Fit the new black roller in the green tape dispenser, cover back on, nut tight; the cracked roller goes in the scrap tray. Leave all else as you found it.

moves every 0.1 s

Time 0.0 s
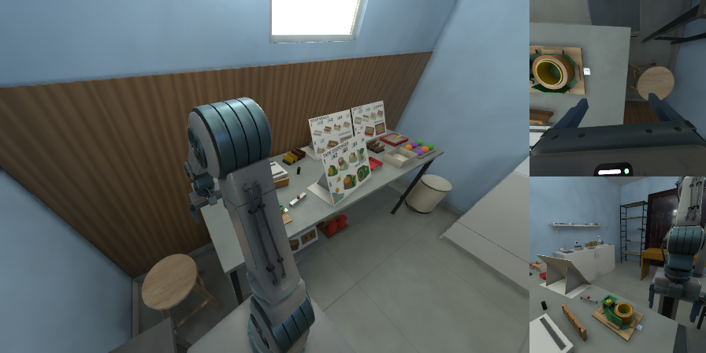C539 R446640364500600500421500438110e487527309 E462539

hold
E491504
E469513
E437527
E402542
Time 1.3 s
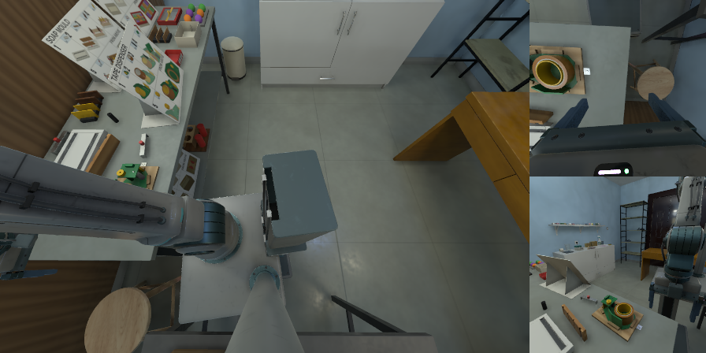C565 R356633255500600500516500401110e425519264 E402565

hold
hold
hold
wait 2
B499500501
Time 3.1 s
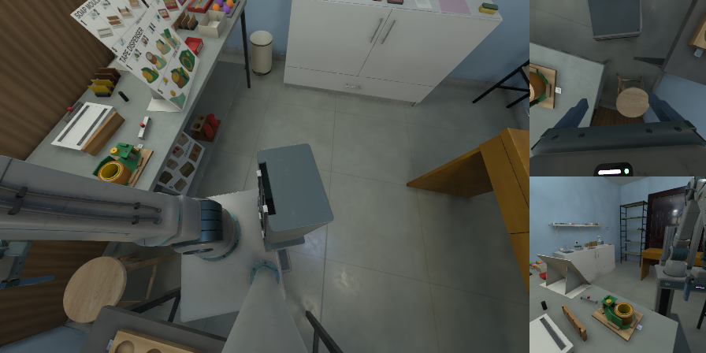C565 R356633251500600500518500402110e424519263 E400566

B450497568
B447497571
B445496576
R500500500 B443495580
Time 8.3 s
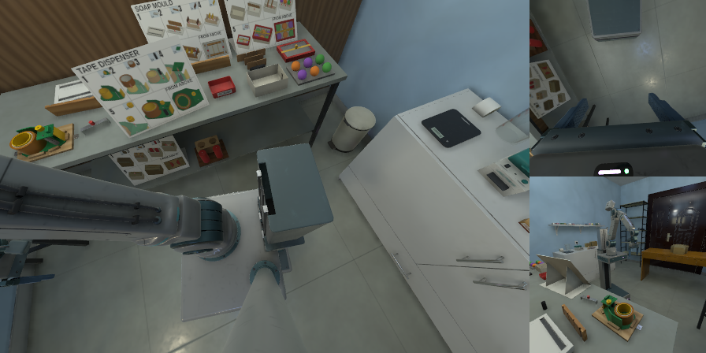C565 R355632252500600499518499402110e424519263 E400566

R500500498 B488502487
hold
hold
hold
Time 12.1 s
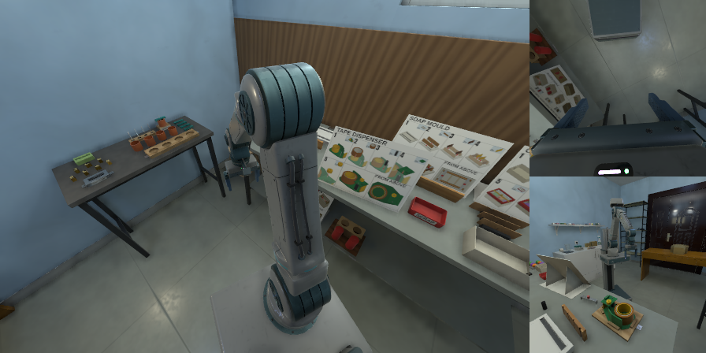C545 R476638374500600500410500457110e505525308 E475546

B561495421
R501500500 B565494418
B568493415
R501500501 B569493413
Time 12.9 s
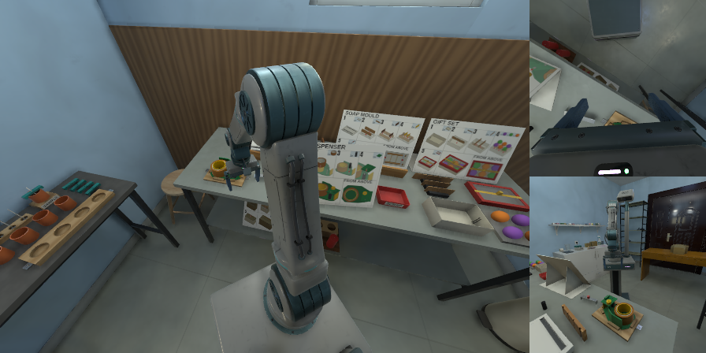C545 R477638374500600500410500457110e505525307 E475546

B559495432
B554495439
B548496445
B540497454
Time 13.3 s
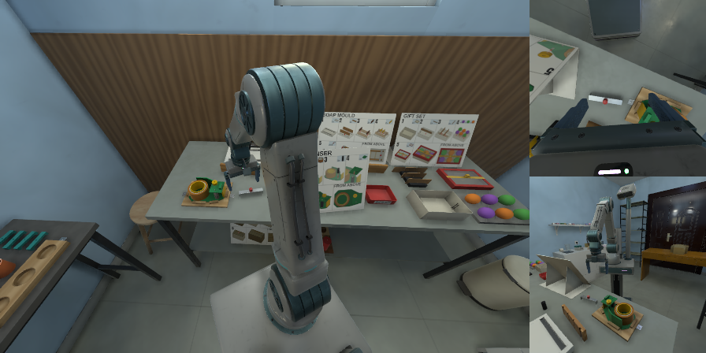C545 R476638374500600499410499457110e505525308 E475546

R500499499 B532497465
B524498475
B515498486
R499500499
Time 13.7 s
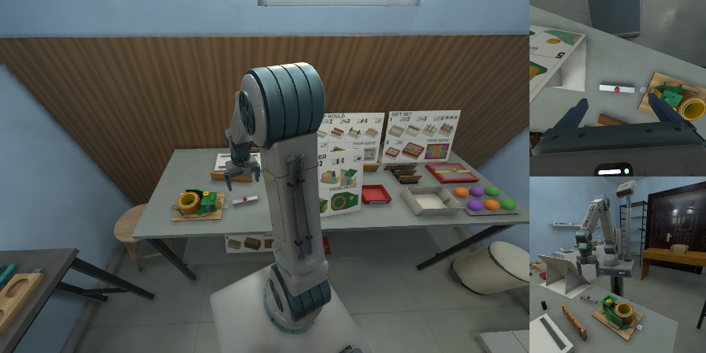C545 R476638374500600499410499457110e505525310 E475546

hold
hold
hold
hold
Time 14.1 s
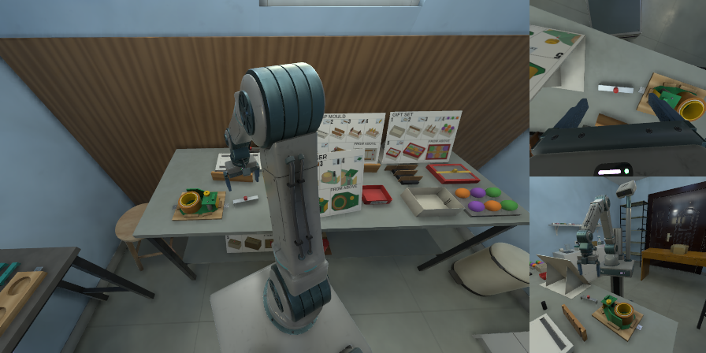C545 R476638374500600500410500457110e504525311 E475546

hold
hold
hold
hold
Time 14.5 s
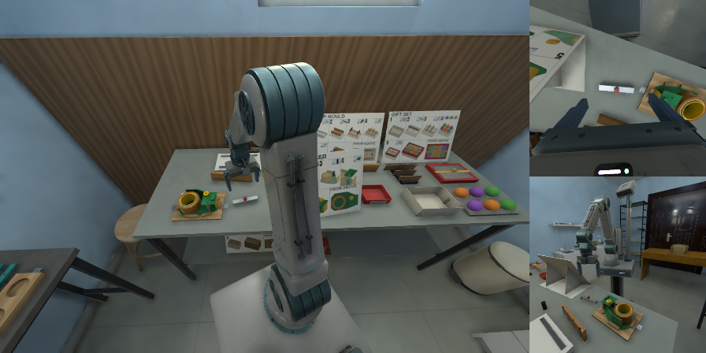C545 R476638374500600500410500457110e505525311 E475546

hold
R487500502500504500460 B500500500
R472500504500509500460
R456500506500513500460
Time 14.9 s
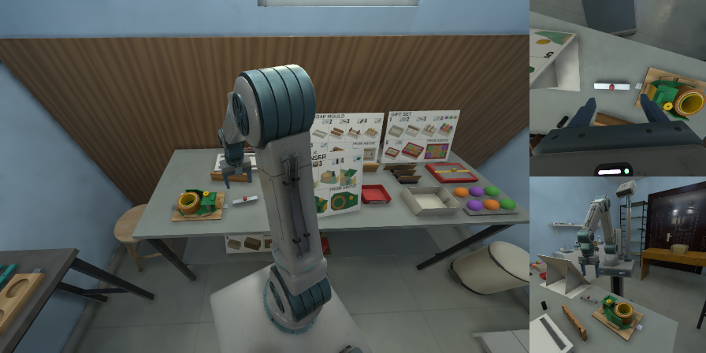C545 R469638375500600500407500464070e502525312 E475546

R448500508500516500460
R443500509500517500463
R443501509500518500500
R445504508501518500500
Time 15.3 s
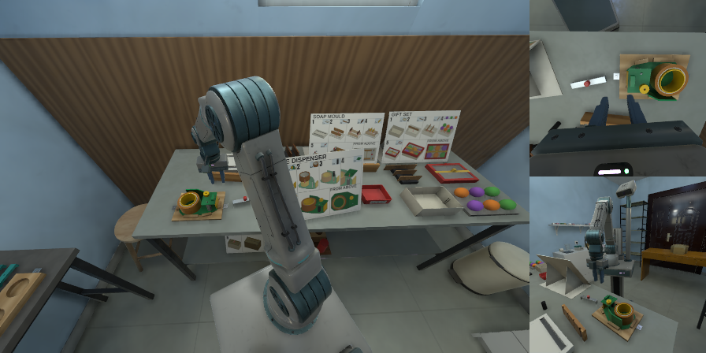C545 R446638378500600499401500489033e491531318 E475546

R449510507501519500500
R459522506500519501500
R471531505500518501500
R485532503500515501500
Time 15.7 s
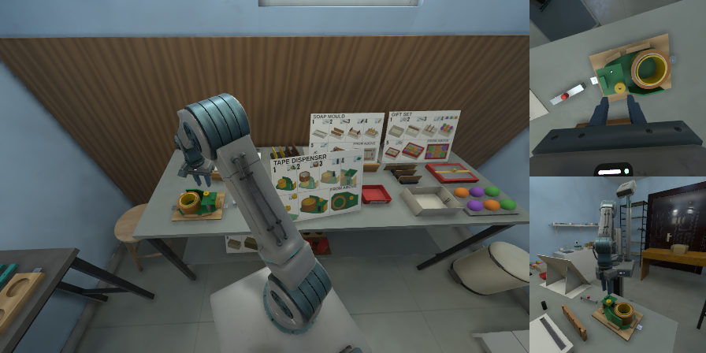C545 R430648380500600499401500515033e478539323 E475546

R494525501501510500500
R499514500501505500500
hold
hold
R501500500
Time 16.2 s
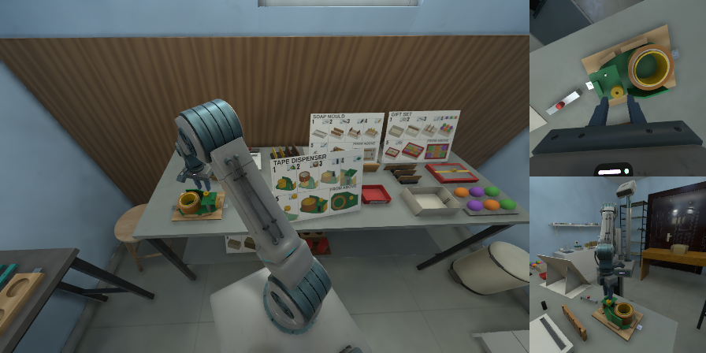C545 R430653380500600500402500521033e474543325 E475546

hold
hold
R500511498
R500521497
R500525497
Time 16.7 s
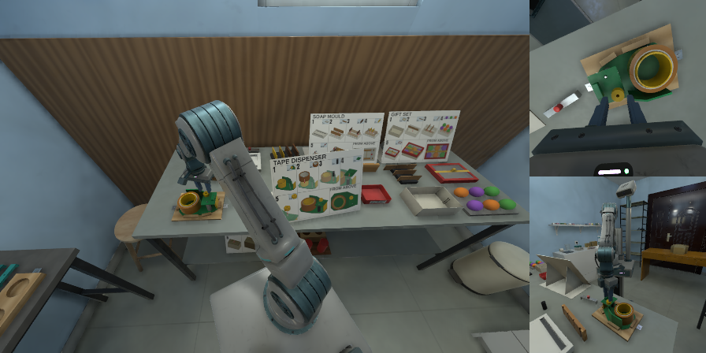C545 R430657380500600500402500521033e473544326 E475546

R500519499
R500511499
hold
R500500500
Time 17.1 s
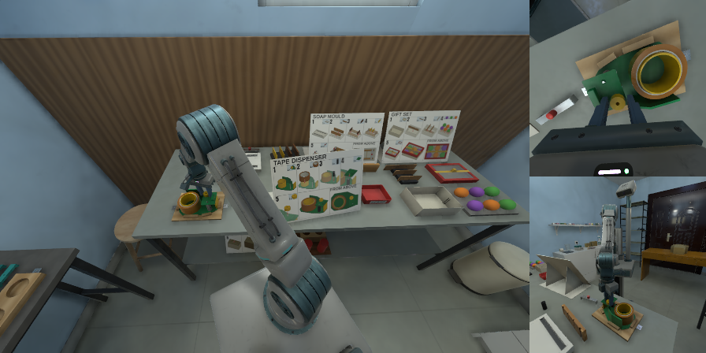C545 R430663379500600500402500521033e472546327 E475546

R501499500500500501467
hold
hold
R500500500
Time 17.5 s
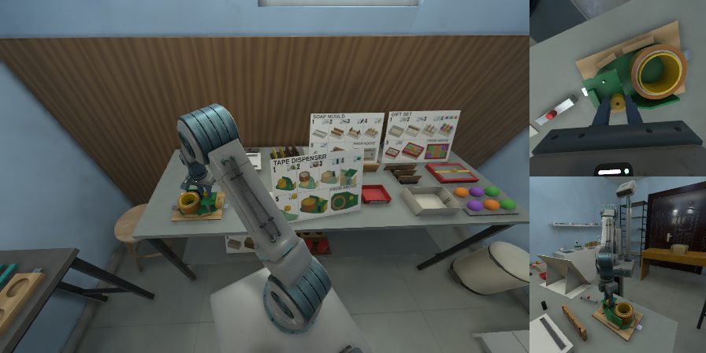C545 R430663379500600500402500521025e472546327 E475546

hold
hold
R500500500499494500500
R500500500500483500500
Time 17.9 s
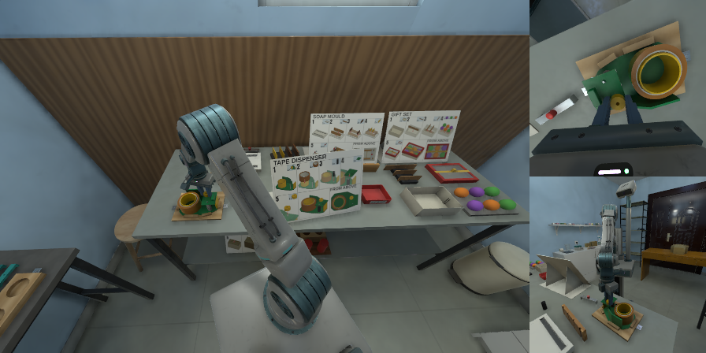C545 R430663379500600500402500519025e472546328 E475546

R500500501500469500500
R500500501500458500500
R500501501500452500500
R500500501500450500500
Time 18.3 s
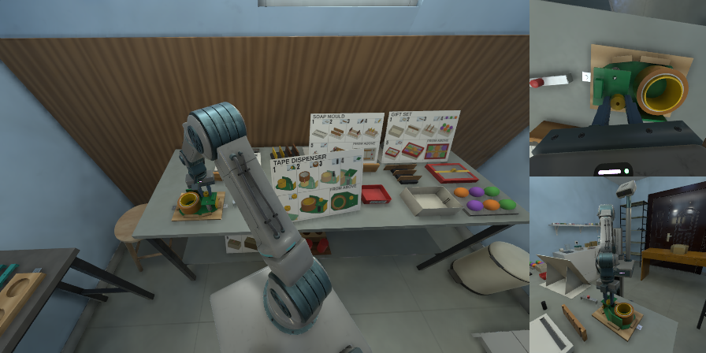C545 R430663379500600500406500465025e476546331 E475546

R500500501500450500500
R500500501500450500500
R500501501500450500500
R501501501500450499500
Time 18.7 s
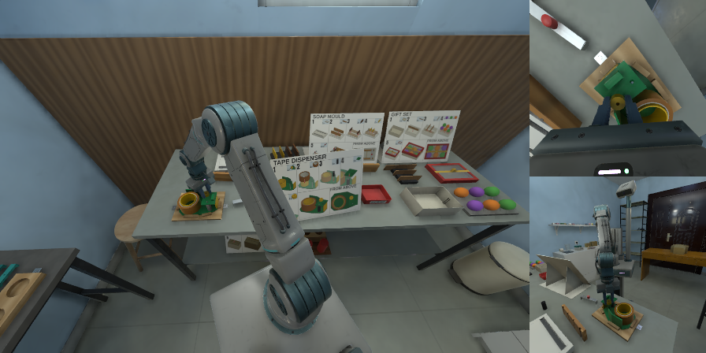C545 R430663380500600500452500412025e481547336 E475546

R501501501500450499500
R501501501500450499500
R501501501500450499500
R501501500500450499500
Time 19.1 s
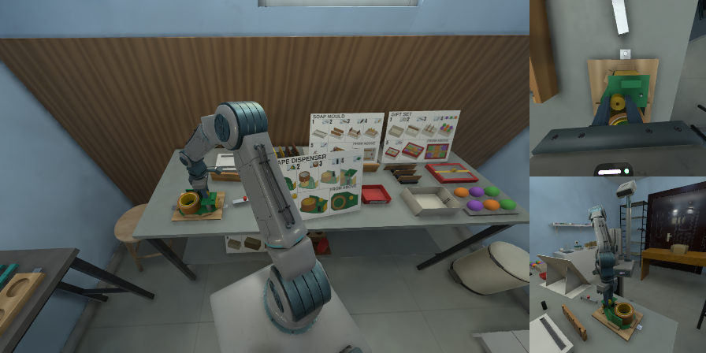C545 R430663380500600500521500402025e487548341 E475546

R501501500500450500500
R501501500500449500500
R501501501500449499500
R501501501500450499500
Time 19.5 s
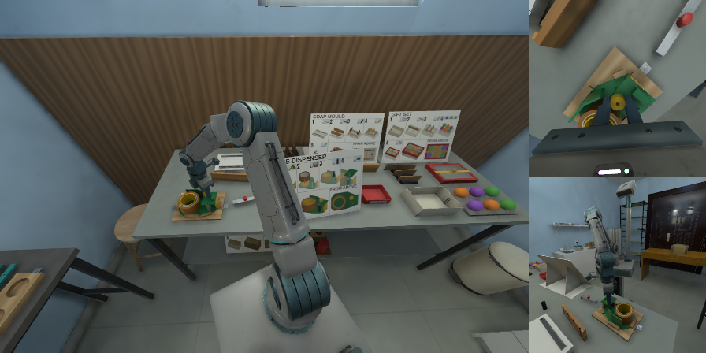C545 R430663379500600499581500441025e492551345 E475546

R501500501500450499500
R501501501500450499500
R501501501500450499500
R501501501500450499500
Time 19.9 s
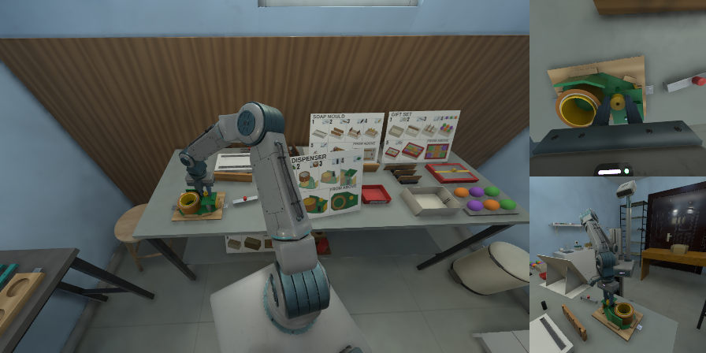C545 R430662379500600500600500508025e497554350 E475546

R501501501500451499500
R501501501500466500500
R501501501500485500500
hold
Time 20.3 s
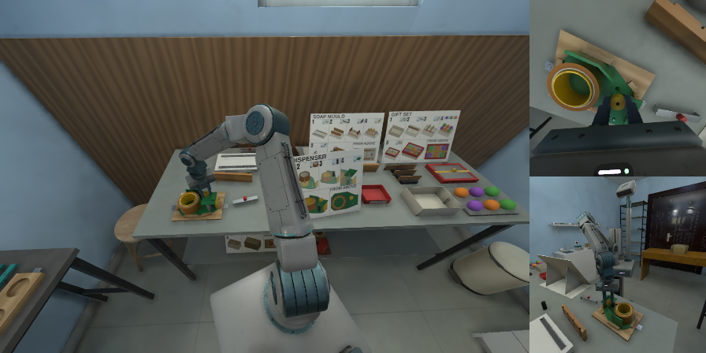C545 R430662379499600499584501554025e501557353 E475546

R501501501501500499500
hold
hold
R500500500500500500510
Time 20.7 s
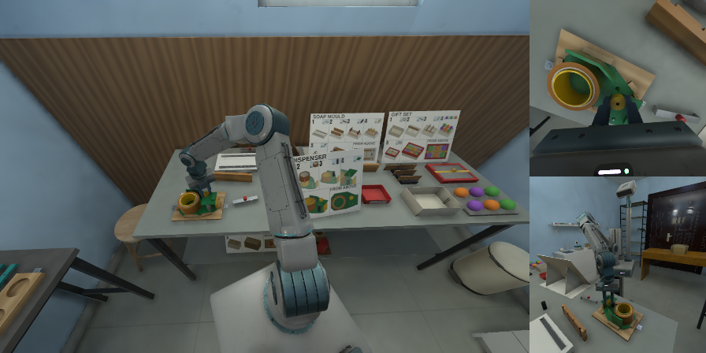C545 R430662379499600499584501555025e500557353 E475546

R500500500500500500508
hold
hold
R500500500500511499500
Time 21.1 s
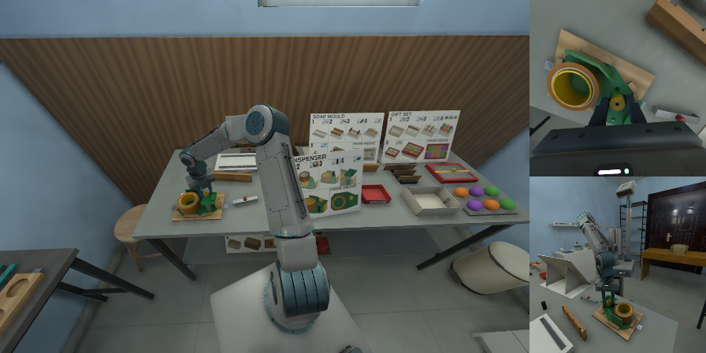C545 R430662379499600499584501555033e501557353 E475546

R501500500500532499500
R501499500501549500500
R501499500501556500500
R501499500500557500500
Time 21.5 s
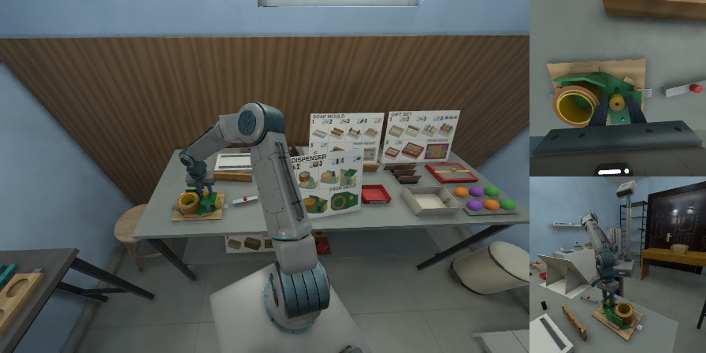C545 R430662380500600500600500499034e496553349 E475546

R500500500500557501500
R500500500500556501500
R500500500500556500500
R500500500500556500500
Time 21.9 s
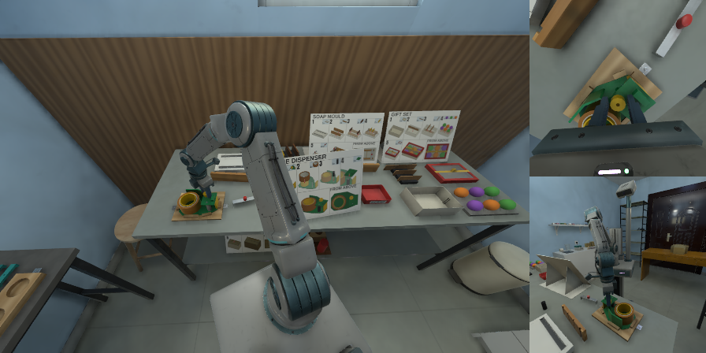C545 R430662380500600499568500427033e490550344 E475546

R500500500500556500500
R501499499500556500500
R500500500500556500500
R500500500500556500500
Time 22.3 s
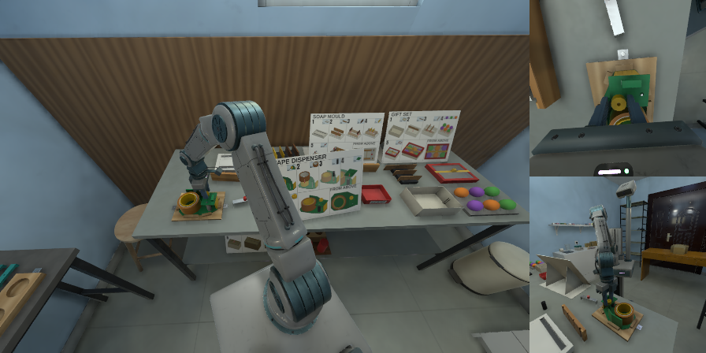C545 R430662380500600500495500400033e484547338 E475546

R500500500500557500500
R501500500500557500500
R500500500500556500500
R500500500500556500500
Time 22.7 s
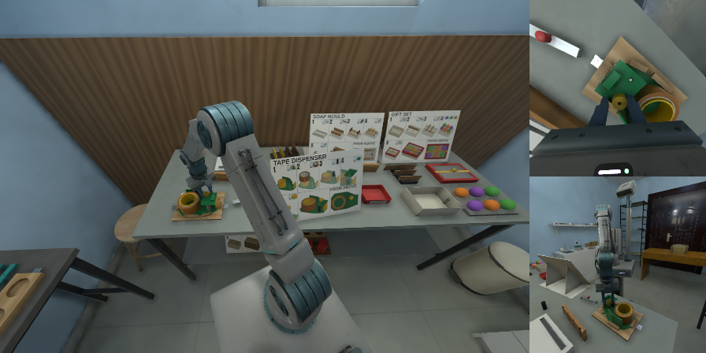C545 R430663380500600500424500435033e478546333 E475546

R500500500500556500500
R500500500500556500500
R500500500500556500500
R501500499500556500500
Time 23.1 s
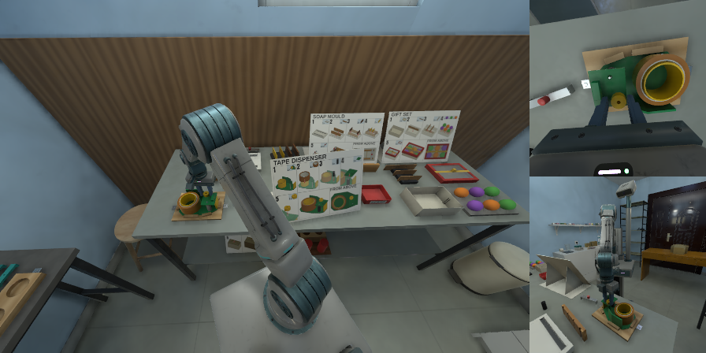C545 R430663380500600500400500509033e472546328 E475546

R501500499500556500500
R500500500500556500500
R500501500500556500500
R500501499500557500500
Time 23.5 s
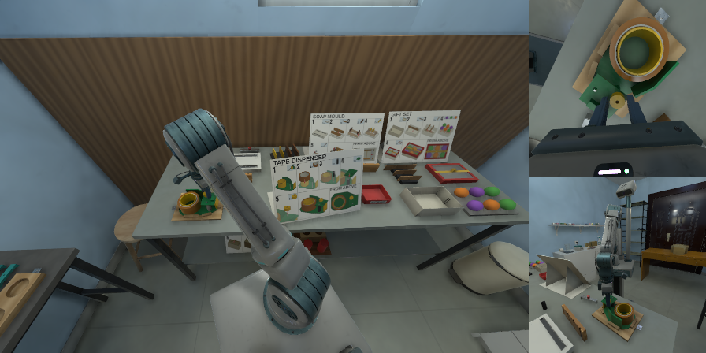C545 R430663380500600500438500578033e466547323 E475546

R501500499500557500500
R501500500500546500500
R500500500500525500500
hold
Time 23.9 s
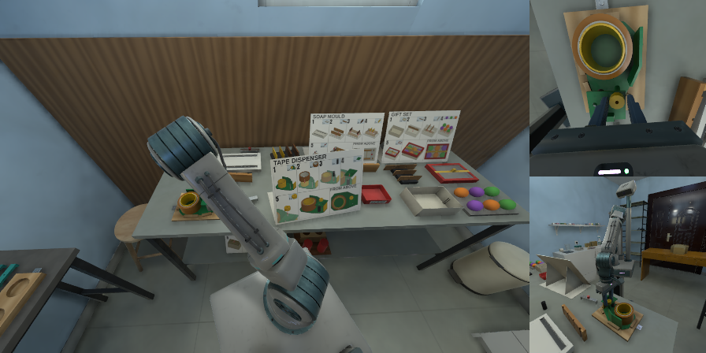C545 R431663380500600500495500600033e462549319 E475546

hold
R500500500500499500467
hold
hold
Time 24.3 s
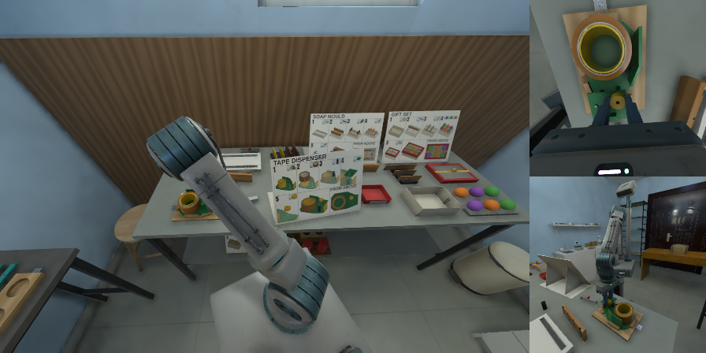C545 R430663380500600500495500600025e461549319 E475546

hold
R501500500500498500500
R501500500500480500500
R501500500500459500500
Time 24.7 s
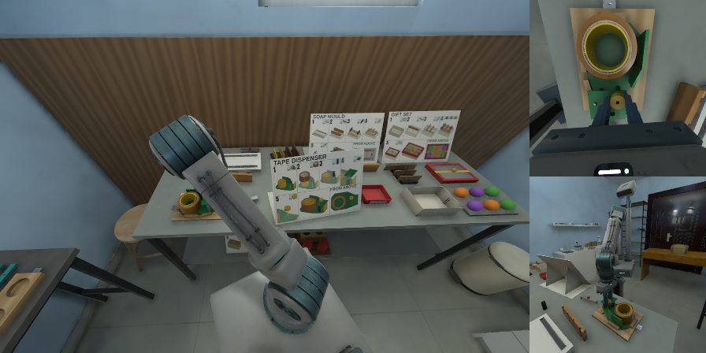C545 R431663380500600500477500597025e462548319 E475546

R500500500500446500500
R500500500500444500500
R500500500500444500500
R500500500500443500500
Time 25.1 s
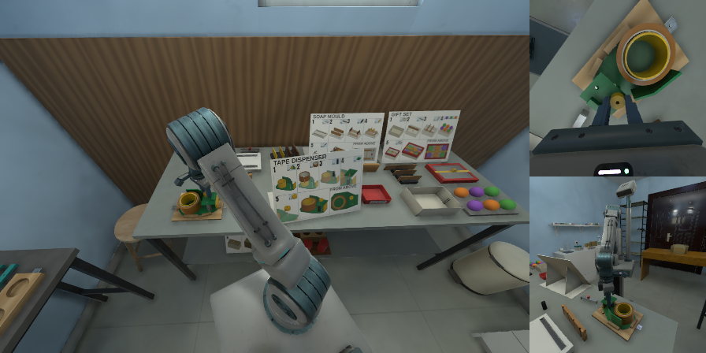C545 R430663380500600500414500552025e468547324 E475546

R500500500500443500500
R500500500500444500500
R501500500500444500500
R501500500500444500500
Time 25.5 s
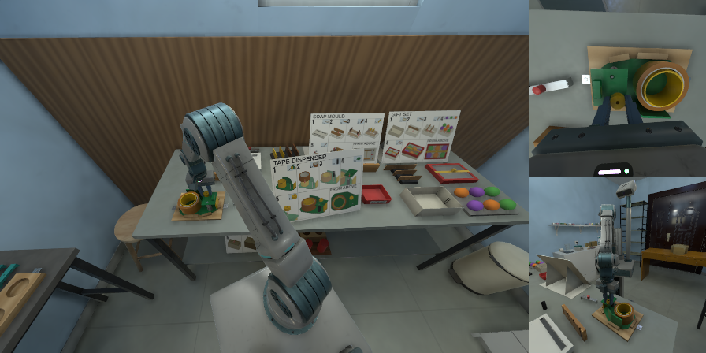C545 R430663380500600500404500474025e474546329 E475546

R501500500500444500500
R502500500500444500500
R502500500500443500500
R502500500500443499500
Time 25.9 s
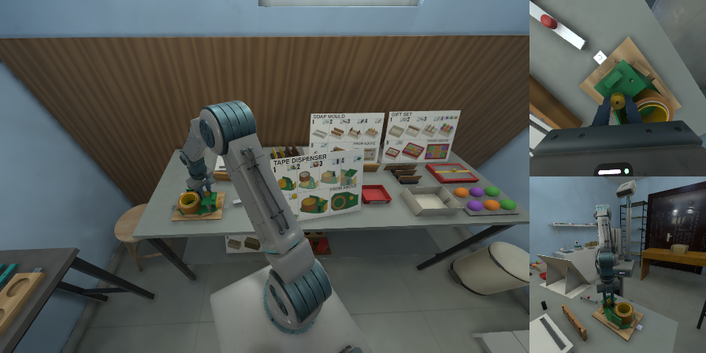C545 R430662380499600500452500412025e480546334 E475546

R502500500500444499500
R502500501500444499500
R502500501500444499500
R502500501500444499500
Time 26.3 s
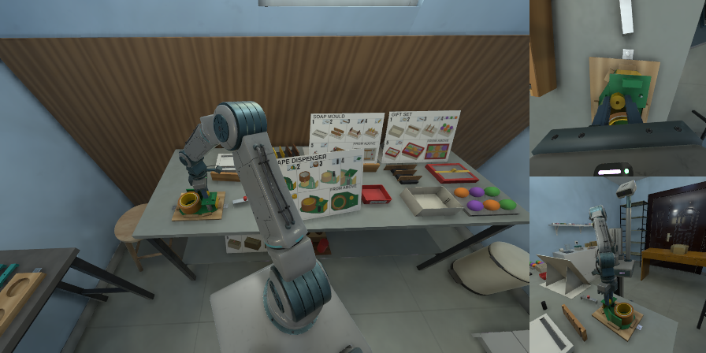C545 R430662379500600499530500405025e486548340 E475546

R502500501500444500500
R502500502500444500500e518507515
R502500502501444499500
R502500502501444499500
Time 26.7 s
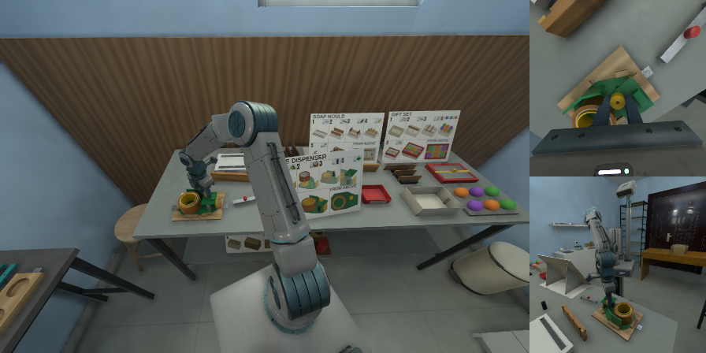C545 R430662379500600499590500456025e492551345 E475546

R501500502501444499500
R501500503500444500500
R501500503500443500500
R501500502501446500500
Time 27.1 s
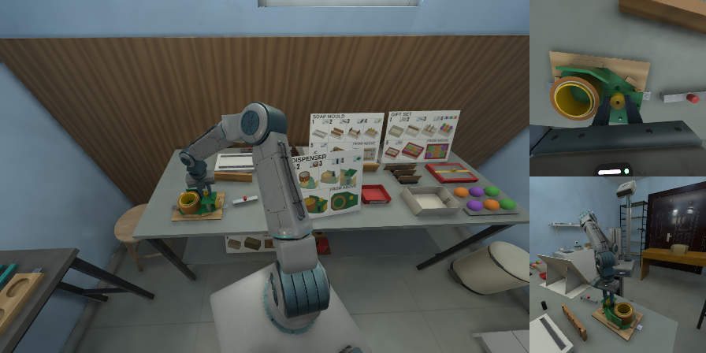C545 R430662379499600499594501534025e498555351 E475546

R500501502501464499500
R500501502501485499510
R500501502501497499508
hold
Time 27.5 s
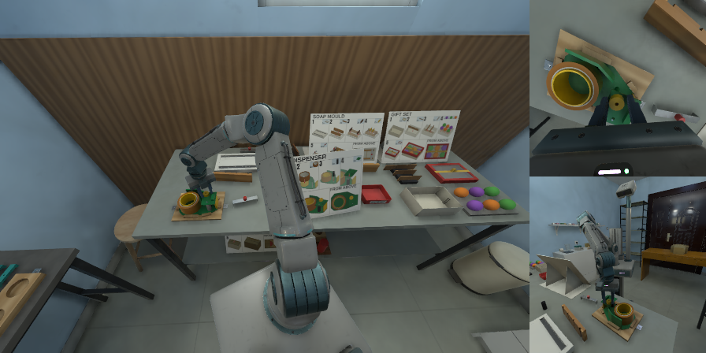C545 R430662379500600500584500555033e500556352 E475546

R500500500
hold
hold
R501500499500523500500
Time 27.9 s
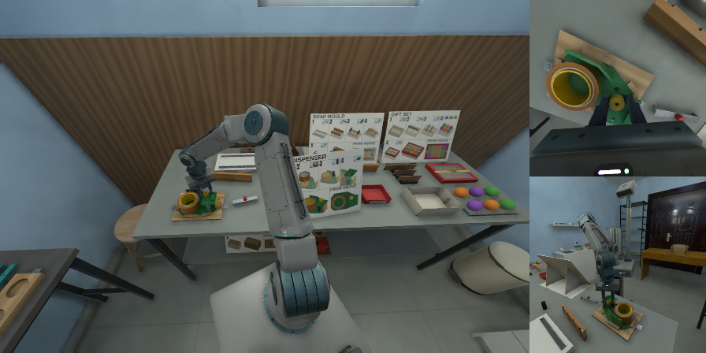C545 R430662379500600500585500552033e500556352 E475546

R501500499500545501500
R500499499500556501500
R500499499500556500500
R500500500500556500500
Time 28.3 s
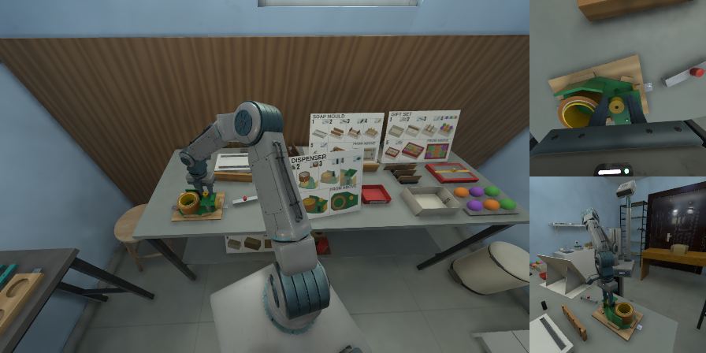C545 R430662380500600500597500477034e495552347 E475546

R498501497500556500500
R496502494499557501500
R495503494500557501500
R500500499500557501500
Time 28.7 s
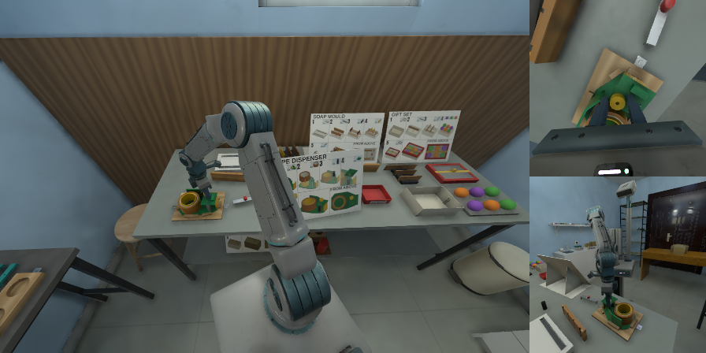C545 R430662379500600500551500414033e489549342 E475546

R501499501500556500500
R501500501500557500500
R500500501500557500500
R501499500500556500500
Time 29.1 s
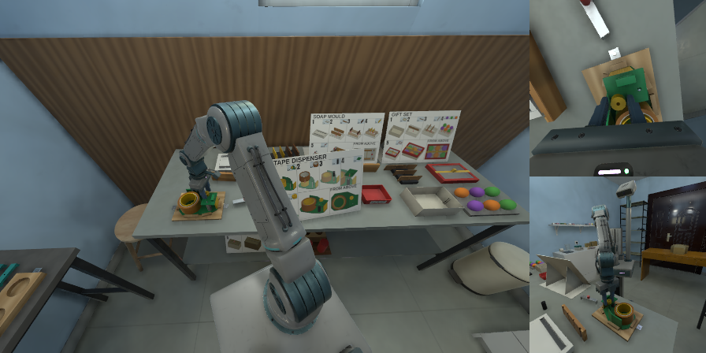C545 R430662380500600500473500404033e483547337 E475546

R501500500500556500500
R500500499500556500500
R500500500500556500500
R500500500500556500500
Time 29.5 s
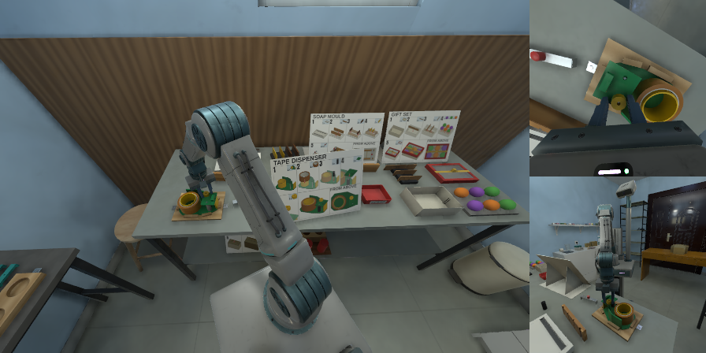C545 R430662380500600500412500453033e477546332 E475546

R500500500500556500500
R500500500500556500500
R500500500501556500500
R500501499500557500500
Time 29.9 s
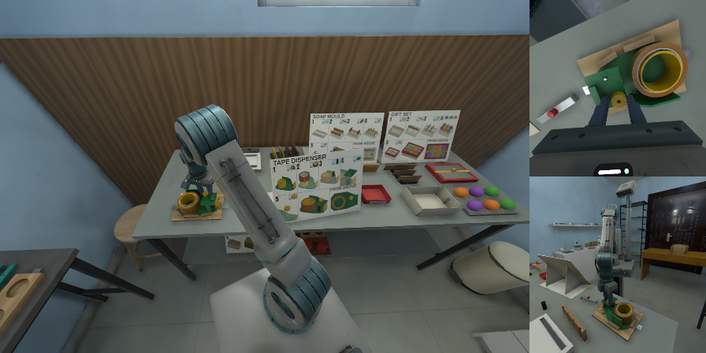C545 R430662379500600500405500531033e471546326 E475546

R500501498500557500500
R501500500500556500500
R501500499500556500500
R500500500500556500500
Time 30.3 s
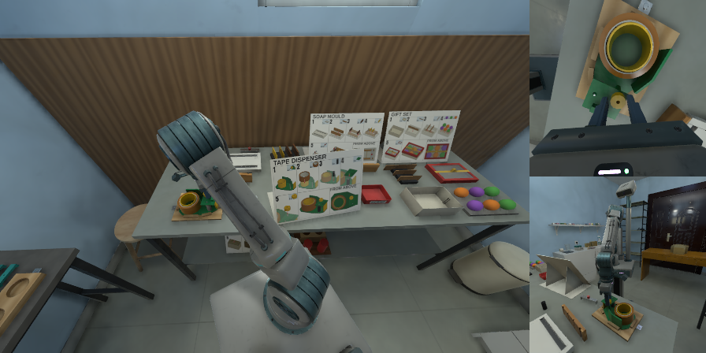C545 R430662380500600500457500590033e465547321 E475546

R500500500500553500500
R500500500500534500500
hold
R501501500500502500500
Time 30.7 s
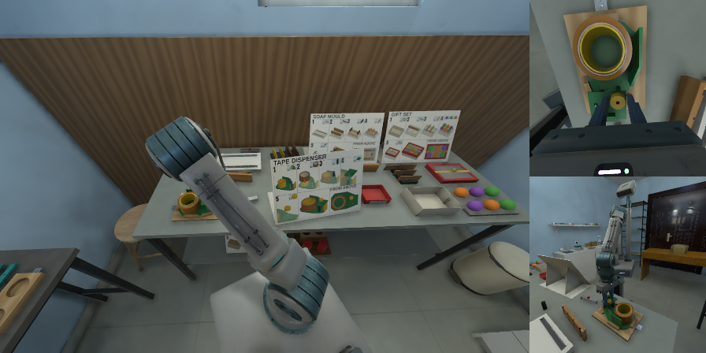C545 R430662380500600499495501600033e461549318 E475546

hold
R500500500500500500467
hold
hold
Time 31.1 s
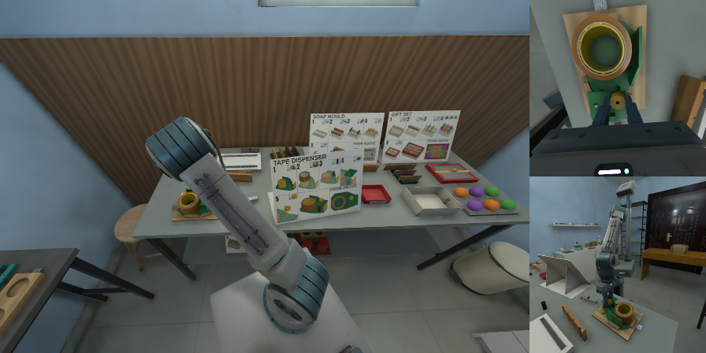C545 R430662380500600499496501600025e461549318 E475546

hold
R500500500500488500500
R500499500500466500500
R500499500500450500500
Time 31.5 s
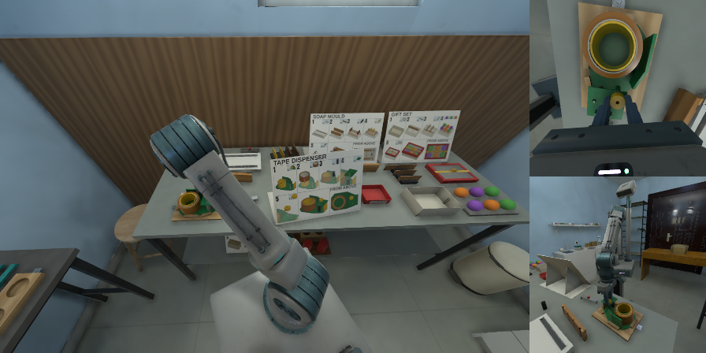C545 R430662380500600500466500594025e463548319 E475546

R500500500500444500500
R500500500500444500500
R501500500500444500500
R501500499500443500500
